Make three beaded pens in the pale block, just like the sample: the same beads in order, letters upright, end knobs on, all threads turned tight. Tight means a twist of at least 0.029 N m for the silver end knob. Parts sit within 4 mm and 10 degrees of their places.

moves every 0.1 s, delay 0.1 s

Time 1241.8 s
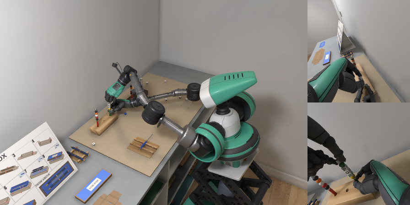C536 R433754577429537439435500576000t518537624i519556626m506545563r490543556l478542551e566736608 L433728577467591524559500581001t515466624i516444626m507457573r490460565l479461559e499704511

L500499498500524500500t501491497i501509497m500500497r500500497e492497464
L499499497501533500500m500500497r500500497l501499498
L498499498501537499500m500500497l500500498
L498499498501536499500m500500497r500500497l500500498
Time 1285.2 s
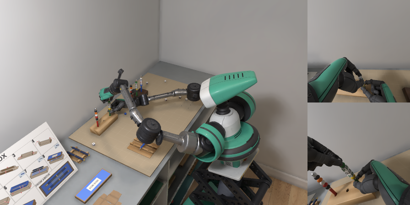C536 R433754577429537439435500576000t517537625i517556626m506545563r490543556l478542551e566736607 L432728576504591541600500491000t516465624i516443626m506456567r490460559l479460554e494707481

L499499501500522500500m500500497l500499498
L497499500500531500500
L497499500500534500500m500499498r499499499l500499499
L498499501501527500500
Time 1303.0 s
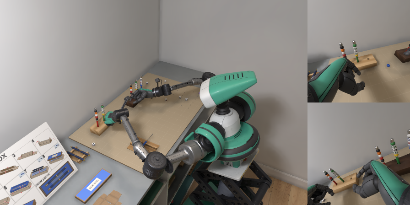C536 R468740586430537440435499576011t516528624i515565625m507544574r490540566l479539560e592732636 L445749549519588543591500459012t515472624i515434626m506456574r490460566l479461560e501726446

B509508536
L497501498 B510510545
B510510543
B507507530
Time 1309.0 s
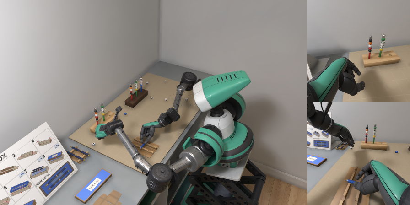C536 R487761519468577444413500550000t515536624i516557625m507544574r490540566l479539560e555719613 L435749523513588545596500473012t515472624i515434626m506456574r490460566l479461560e505726429

R487485513512492503500i500496500
R484490516514490504500t500502500i500498500
R483493516514489504500t501508498i501495498m500500499r500500499l500500499
R483494516515489504500t500505500i500498500m499500500r499500500l500501500
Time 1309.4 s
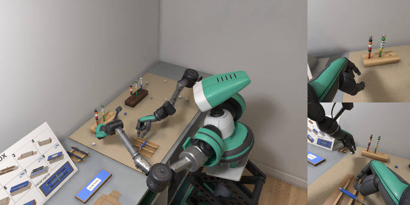C536 R481754526471585456408487536000t515535624i516552626m507544574r490540566l479539560e557715614 L435749523513588545596500473012t515472624i515434626m506456574r490460566l479461560e505726429

R483494517515490504500t500504500l500501500e505489501
R483494517515490504500m500500501l500500501
R484493516515489504500t500504500
R484494516515489504500t500505500r501500500
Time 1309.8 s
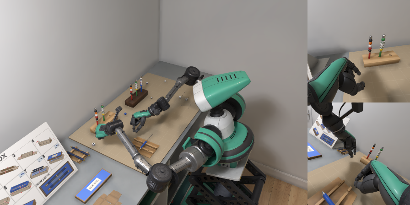C536 R473752533472591471404476517000t515539624i517552626m506544574r489540566l479539560e559711614 L435749523513588545596500473012t515472624i515434626m506456574r490460566l479461560e505726429

R484494517515489504500t500505498i501493498m500500499r501500499l500500499
R484494516515489504500t500505498i501494498m500500497r500500497l501500497
R484494516514490504500r500500497e501495498
R484495516514490505500m500500497r500500497l501500497e501495498
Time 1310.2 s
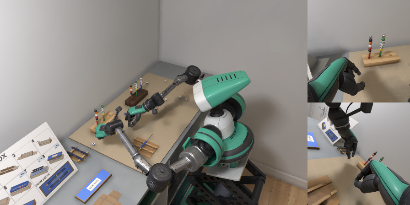C536 R466750541470595487405469494000t515540624i517551625m506544572r490540564l479539558e560709614 L435749523513588545596500473012t515472624i515434626m506456574r490460566l479461560e505726429

R484494516515489505500m500500497r500501498e501494497
R483494517515489504500m500500497r500501498l500501498
R483494517515489504500t501504499i501496499
R484495517515489504500r500501499
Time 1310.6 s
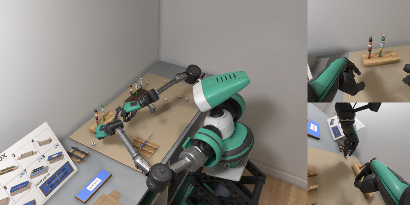C536 R459748548466594501409467474000t515540624i517551625m506544569r490541562l479539556e560707613 L435749523513588545596500473012t515472624i515434626m506456574r490460566l479461560e505727429

R485495516515490504500
R485495516515490504500
R484495517515489504500
R484496517515489504500
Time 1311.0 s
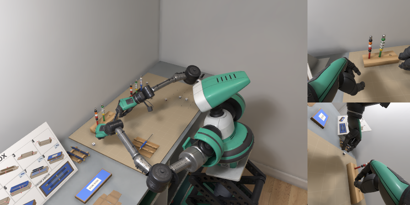C536 R451745557458589518418471450000t515539624i517551625m506544568r490541561l479540555e559707612 L435749523513588545596500473012t515472624i515434626m506456574r490460566l479461560e505727429

R484496516515489504500e497501496
R485496516515489505500
R485497517515489505500
R485500518514489504500
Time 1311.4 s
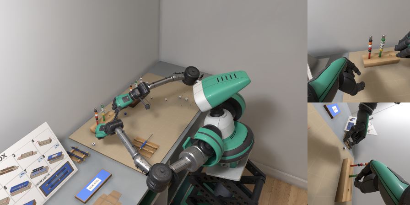C536 R444743564448581529430480432000t515539624i517551625m506544568r490541561l479540555e558708611 L435748523513588545596500473012t515472624i515434626m506456574r490460566l479461560e505726429

R484500517514489504500t500503499i501497499
R485500516514490504500t500503498
R487501514513491503500
R490502512511492503500i500499499
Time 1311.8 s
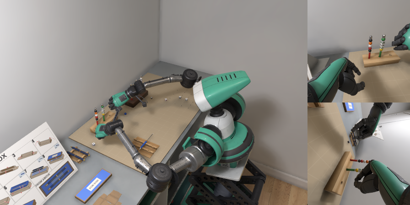C536 R437743572439571536442492419000t515538624i518549625m506544568r490541561l479540555e555713610 L435749523513588545596500473012t515472624i515434626m506456574r490460566l479461560e505726429

R492503509509494503500i500499499
R494503507506496502500
R497501504503498501500
hold
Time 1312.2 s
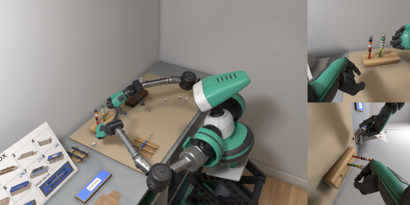C536 R433745576434565539449500414000t515537624i518548625m506544568r490541561l479540555e554716609 L435749523513588545596500473012t515472624i515434626m506456574r490460566l479461560e505726429

hold
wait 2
R505500495496503499500t500503499i500502500
R510501491492506498500t500497500i499509502m500500503r500500502l500500502
R514501488489508497500t500490500i498518502m500500505l500499504e506489504
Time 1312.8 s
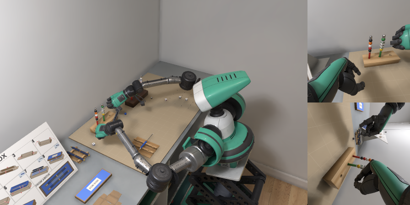C536 R434745575435566538448498415000t515537624i518548625m506544568r490541561l479540555e554716610 L435749523513588545596500473012t515472624i515434626m506456574r490460566l479461560e505726429

R516502486487509496500t500489500i498520502m500500506e508487504
R518502485486510496500i498513499r500500502
R518502484485511496500t500496500l500500501
R518503484485511496500t500499500r500500502
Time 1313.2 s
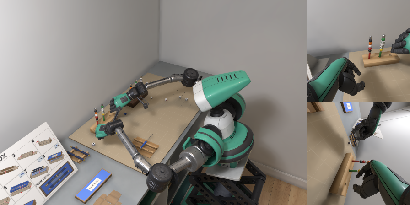C536 R441746569443575534437486424013t515527624i516566627m506544574r490541563l479539559e557711612 L435748523513588545596500473012t515472624i515434626m506456574r490460566l479461560e505726429

R518502484485511496500t500501500
R519502484485511496500r500499501
R519502485484511496500r500499501
R518503485485511496500e506495504
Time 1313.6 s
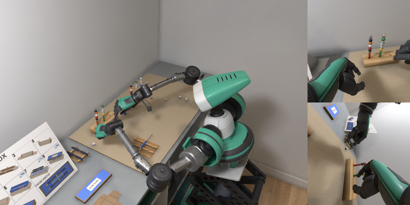C536 R449748562453585524424475440013t515527624i515567625m506544575r490541565l478539559e560709614 L435749523513588545596500473012t515472624i515434626m506456574r490460566l479461560e505726429

R518504484485511496500t500501500e504495502
R518503485485511495500
R518502485485511495500
R519504485485511496500
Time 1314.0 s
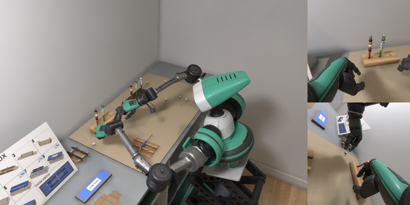C536 R456749556460591513415468458013t515528624i515567625m506544575r490540566l478539559e562707615 L435749523513588545596500473012t515472624i515434626m506456574r490460566l479461560e505726429

R519504485485511496500
R519503485485511496500
R519503485485510496500e502501503
R519504485485510496500e501501502
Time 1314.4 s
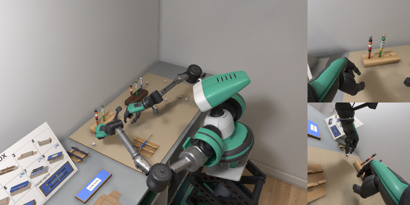C536 R466751548467594496407467483012t515528624i515567625m506544575r490540566l478539559e562709618 L435749523513588545596500473012t515472624i515434626m506456574r490460566l479461560e505726429

R518504485485511496500e500503502
R519504485485511496500
R519505485485511495500
R519504485485511495500
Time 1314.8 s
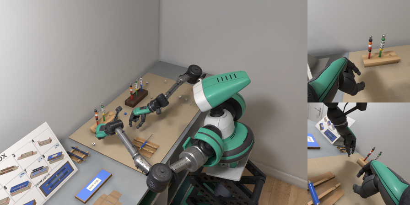C536 R474753540470593479405471506012t515528624i515567625m506544575r490540566l478539559e563710619 L435749523513588545596500473012t515472624i515434626m506456574r490460566l479461560e505726429

R519504485485510496500
R519504485485510496500e498505500
R519504485485511496500
R519504485486511496500
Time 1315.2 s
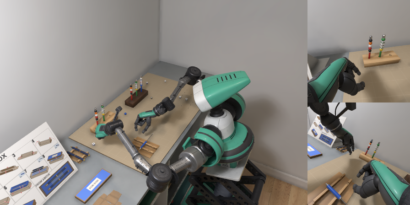C536 R482754533471588463406481527012t515528624i515567625m506544575r490540566l478539559e562713620 L435749523513588545596500473012t515472624i515434626m506456574r490460566l479461560e505726429

R519505485486510496500
R517504487487509496500
R514503489489507497500e497504498
R511503491492505498500
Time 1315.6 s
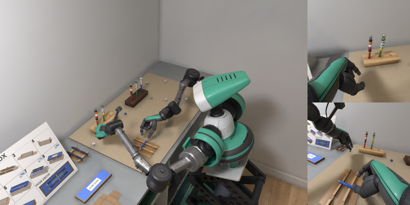C536 R490756527469581450411493544012t515528624i515567625m506544575r490540566l478539559e560717619 L435749523513588545596500473012t515472624i515434626m506456574r490460566l479461560e505726429

R508502494495504498500
R504501497497502499500
hold
R500499500500500500500
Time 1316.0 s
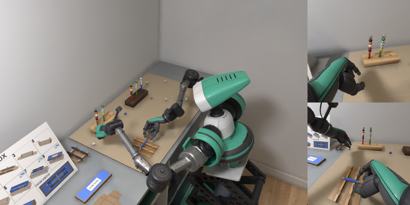C536 R494757524468577444413500550012t515528624i515567625m506544575r490540566l478539559e559718618 L435749523513588545596500473012t515472624i515434626m506456574r490460566l479461560e505726429

R500499500
hold
hold
R493505495
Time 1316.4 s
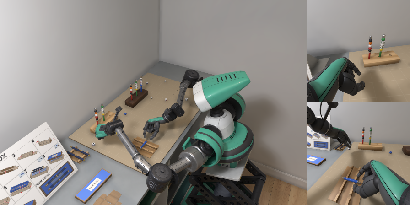C536 R494757524468577444413500550012t515528624i515567625m506544575r490540566l478539559e559718618 L435749523513588545596500473012t515472624i515434626m506456574r490460566l479461560e505726429

R487510491
R486513490
R489515492
R494514494
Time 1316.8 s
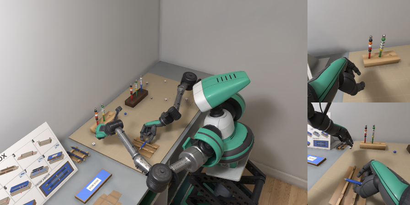C536 R489761520468577444413500550012t515528624i515567625m506544575r490540566l478539559e556720615 L435749523513588545596500473012t515472624i515434626m506456574r490460566l479461560e505726429

R498511497
R500506499500500500500
hold
hold
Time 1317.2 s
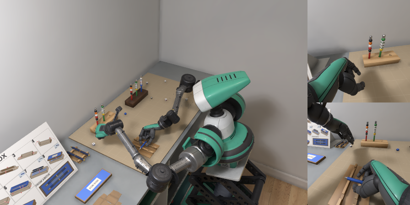C536 R487765519468577444413500550012t516528624i515567625m506544575r490540566l478539559e554723613 L435749523513588545596500473012t515472624i515434626m506456574r490460566l479461560e505726429

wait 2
Rt499503500i500497500
Re501497501
Rt499503500i500496500
R500500500t499503500i500496500
Rt499503500i500495500
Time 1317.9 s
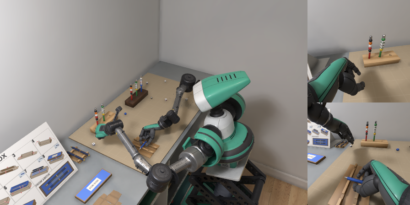C536 R487765519468577444413500550009t516530624i515564626m506544575r490540566l478539559e554722613 L435749523513588545596500473012t515472624i515434626m506456574r490460566l479461560e505726429

Rt499504500i500495500
Rt499504500i501494500
R500498500t499504500i501494500
R500491500t499504500i501494500
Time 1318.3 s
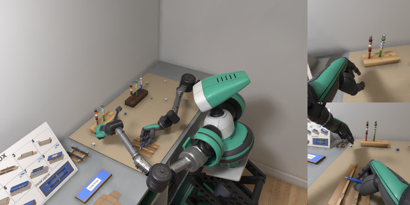C536 R487765519468577444413500550002t516534624i516558626m506544575r490540566l478539559e554723613 L435749523513588545596500473012t515472624i515434626m506456574r490460566l479461560e505726429

R500482500t499502499i500497499
R501479500t500506498i501493497m500500498r500500499l501500499
R501482500t501507498m500500497r500500497l501500497e503489500
R500489500t501508498i501493498
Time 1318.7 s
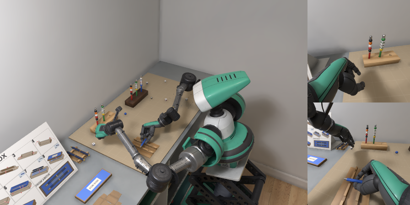C536 R487759519468577444413500550000t515534624i516556626m506544574r490540566l479539559e555720613 L435749523513588545596500473012t515472624i515434626m506456574r490460566l479461560e505726429

R500496500m500500497r500500497
Rm500500497r500500497l500500498
Rm500500497l500500498
hold
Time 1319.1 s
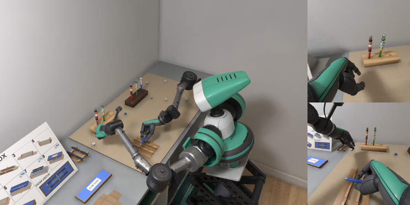C536 R487757519468577444413500550000t515535624i516556626m506544570r491540562l479539556e555718613 L435749523513588545596500473012t515472624i515434626m506456574r490460566l479461560e505726429

Rm500500497r499501498l500501498
hold
hold
R496498505504497501500m500500498r500501499
R491496509508494502500
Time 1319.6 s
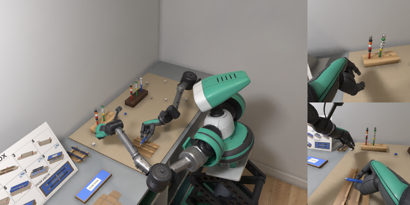C536 R487757519468577445413500549000t515535624i516556626m507544567r490541559l478540553e555718613 L435749523513588545596500473012t515472624i515434626m506456574r490460566l479461560e505726429

R487494513511492503500
R485494515513490504500
R483494516515490504500
R483493516515490504500t502508498i501492497r500501499e505490502
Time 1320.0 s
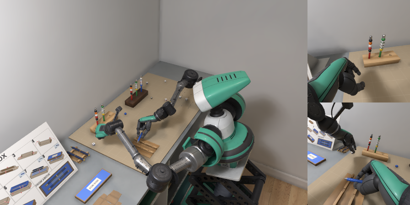C536 R481755525471585455408488536000t515535624i516556626m507544565r490541559l478540553e557716614 L435749523513588545596500473012t515472624i515434626m506456574r490460566l479461560e505726429

R483493516515489504500t502509497i502491497m500501499l500501499e505489501
R483493517515489504500t502511497i502490496m500501498r500501498l500501498e505491502
R483493517515489504500t502512496i502489496e503493500
R484494516515489504500t502513495i502487495e502494501
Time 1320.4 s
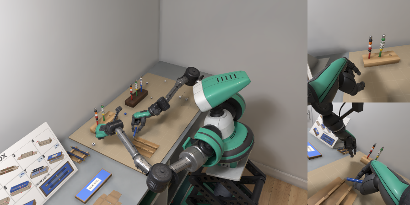C536 R474752533472591471404476516000t516535624i517555626m507545564r490542557l478541552e559712615 L435749523513588545596500473012t515472624i515434626m506456574r490460566l479461560e505726429

R484494516514489504500t502515495i502486495m500500499r500501499e503493499
R484494516514490504500
R483494517515490505500
R483494516515489505500i502485494
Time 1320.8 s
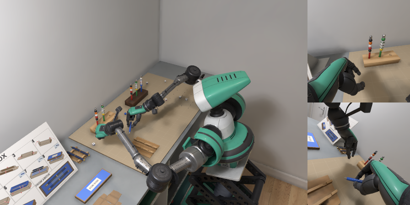C536 R466750541470594487405469495000t516536624i516555626m507545563r490543556l478541551e560709614 L435749523513588545596500473012t515472624i515434626m506456574r490460566l479461560e505726429

R484494516515489504500
R484494516515489504500
R484495516515489504500
R484495517515489504500
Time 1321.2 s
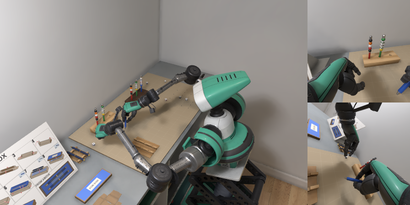C536 R459748548466594501409467474000t516536624i516555626m507545563r490543556l478541551e560708614 L435749523513588545596500473012t515472624i515434626m506456574r490460566l479461560e505726429

R484494517515489505500e498497496
R484495517515490505500
R485495517515490504500
R485496517515489504500
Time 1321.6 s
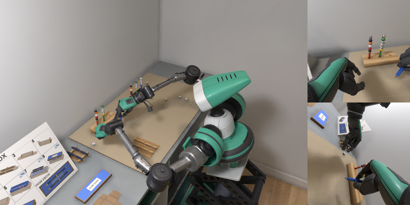C536 R451746557458589518418471450000t516536624i516555626m507545563r490543556l478541551e559707612 L435748523513588545596500473012t515472624i515434626m506456574r490460566l479461560e506726429

R484495516514489504500
R484496516514489504500
R484497517515489505500
R484498518515489505500
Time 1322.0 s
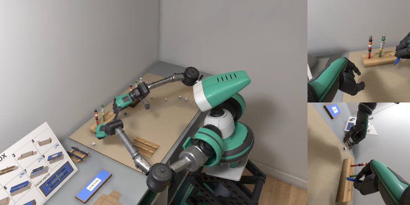C536 R444744564449581528430479432000t516536624i516555626m507545563r490543556l478541551e557710611 L435749523513588545596500473012t515472624i515434626m506456574r490460566l479461560e505726429

R485500517515489504500
R486501516515490504500
R487502514513491504500
R489502512511492503500
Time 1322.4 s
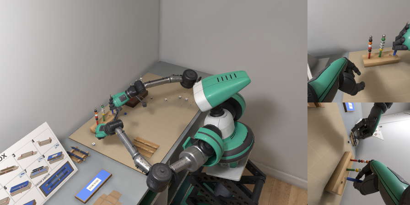C536 R437744572439571536442492419000t516536624i516555626m507545563r490543556l478541551e555714610 L435749523513588545596500473012t515472624i515434626m506456574r490460566l479461560e505726429

R492503510508494502500
R494502507506496502500t501512496i502488495
R497501503t500507498i501492497
Rt500506498i501494498
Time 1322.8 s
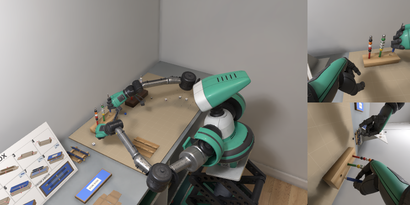C536 R433745576434564539449500414000t516536624i516555626m507545563r490543556l478541551e554717609 L435749523513588545596500473012t515472624i515434626m506456574r490460566l479461560e505726429

Rm500500501r500499501
Rt501507498l501500501
Rm500499502
hold
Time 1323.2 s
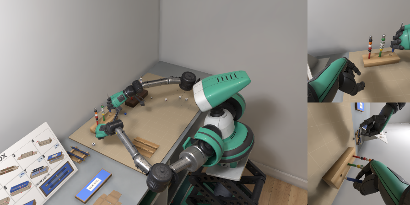C536 R433745576434564539449500414000t516535624i516556626m507545564r490542557l478541552e553717609 L435749523513588545596500473012t515472624i515434626m506456574r490460566l479461560e506726429

hold
R500506500498499500500e501501502
R499513500496500501500
R499515500
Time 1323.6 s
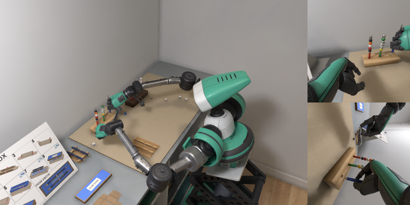C536 R433747576434565537450498414000t516535624i516556626m507544565r490542557l479541552e554717610 L435749523513588545596500473012t515472624i515434626m506456574r490460566l479461560e505726429

R500513499
R501511499
R501511500
R500512501
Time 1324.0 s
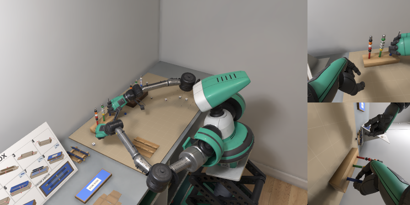C536 R433752575433565537449496414000t516535624i516556626m507544565r490542557l479541552e554719611 L435748523513588545596500473012t515472624i515434626m506456574r490460566l479461560e505726429

R500512500
R501507500
hold
hold
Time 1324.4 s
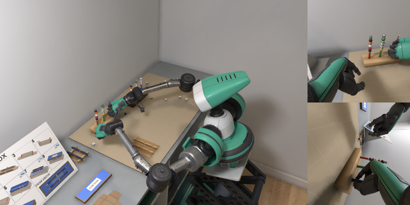C536 R433756576433565537449496414000t516535624i516556626m507544565r490542557l479541552e553721611 L435749523513588545596500473012t515472624i515434626m506456574r490460566l479461560e505726429

hold
Rt501505499i501495499
Rt500502500i500498500
R500499500t500499500i500501500
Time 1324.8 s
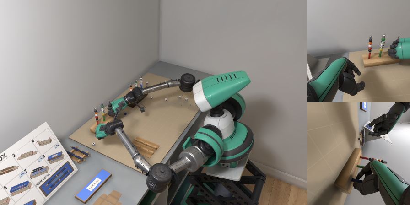C536 R433756576433565537449496414000t516535624i516556626m507544565r490542557l479541552e553721611 L435749523513588545596500473012t515472624i515434626m506456574r490460566l479461560e505726429

R501499499t500499500
R506494496t500498499i500502499
R513486494t500498500i499503500
R521478493499501500500t500494500i499507500m500500501r500499501l500499501e513479510
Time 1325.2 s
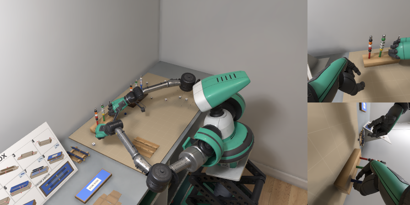C536 R434755575433565537449496414002t516533624i516557626m507544565r490542557l479541552e554720612 L435749523513588545596500473012t515472624i515434626m506456574r490460566l479461560e505726429

R526476495497503501500i499507500m500498503r500499502l500500503 L502500502500499500500
R528484504492507501500t499497500m500498504r500498506l500500503 L506501511501496500500
R528494515488510502500t499499500m500498504l500499503 L510503522502492500500
R528500521486512502500m500500502l500499502 L513505532503489501500
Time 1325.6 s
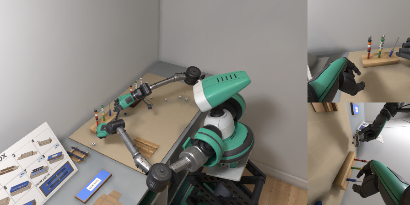C536 R446747575435567536443489419010t516528624i515565626m507542569r490540561l478541555e561712618 L437749526511588547597500477012t515472624i515434626m506456574r490460566l479461560e505726430

R528502522486513502500m500500502r500500503 L516506538503486501500
R528502521486514502500m500500502l500500502 L518506541504485500500
R528501521486514502500e526510523 L519505543505484500500e484486527
R528501521486513502500m499500502r500500501l500500502e526510521 L519506543504484501500e483482533
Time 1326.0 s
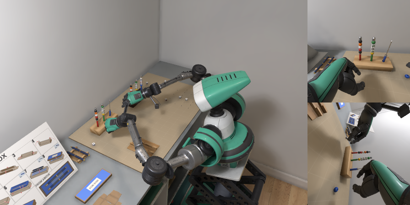C536 R458747584439572534429471436010t515528624i515565626m507542571r490540565l478540557e573715630 L443752543500585553600502498012t515472624i515434626m506456574r490460566l479461560e501723436

R528502522487513502500 L519506543504483501500e482483540
R528502522486513501500m500501502l501499502 L519506544505483500500e483484545
R528501521486513501500m500501501 L519506544505484500500e485485552
R528502521486513502500m500501501 L518507542504484501500e488488555
